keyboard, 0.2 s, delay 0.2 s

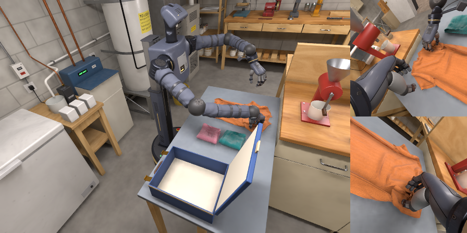R 434 834 861, 4 100 4, 68 -6 73, 35, tips 15 22 124, 21 72 126, 4 71 126, -13 72 122, -28 74 109. L 488 662 1087, 0 100 0, -47 0 88, 39, tips 15 -20 124, 21 -74 125, 4 -74 125, -13 -75 122, -27 -77 109. Base. Camera 854, -6 64 77, 100 9 0

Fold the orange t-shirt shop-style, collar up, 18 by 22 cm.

R> a1 s1 x14 thumb 0 2 -1 index 0 -1 0 middle 0 -1 0
